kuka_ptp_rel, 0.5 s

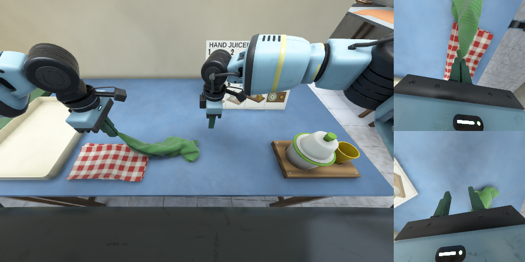R joints 128 17 -107 88 -80 77 -21, 524 -54 106, 0 -1 -100, -100 1 0, 42. L joints 134 59 -105 121 97 -86 -29, 433 271 153, 0 0 -100, -100 0 0, 2. Torso joints 400. Base. Head 0 54. Camera 189 0 494, 59 0 -81, 0 -100 0

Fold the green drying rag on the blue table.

R: PTP_REL {A1 -0.41, A2 3.86, A3 1.17, A4 3.56, A5 -0.08, A6 -2.53, A7 -0.20}
R: GRIP(30.5)
L: PTP_REL {A1 0.94, A2 -1.75, A3 1.48, A4 -0.56, A5 1.82, A6 -1.38, A7 -2.20}
L: GRIP(0.3)
